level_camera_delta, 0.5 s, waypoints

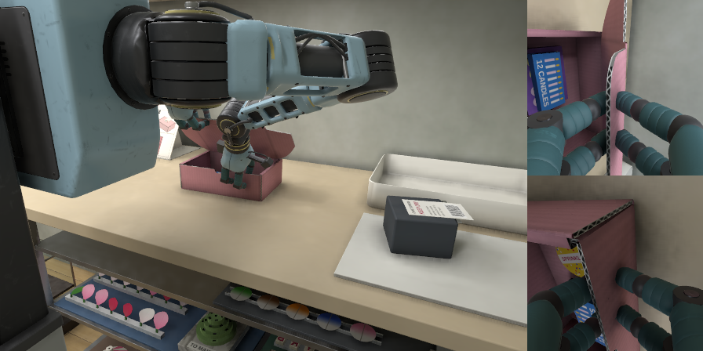R -63 320 885, -2 84 54, -42 48 -77, 0, tips 19 -6 130, 19 7 128, -19 8 130, -19 -6 130. L -165 167 933, 30 55 78, 19 -84 51, 0, tips 19 6 130, 19 -6 130, -19 -6 131, -19 6 130. Base. Camera 1223, 0 33 95, 100 -1 0

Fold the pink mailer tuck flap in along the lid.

R480499455485501507500t500523485i500470480m500464473r500534474 L503464508503504499500t500476485i500534474m500537471r500467474 B500500500
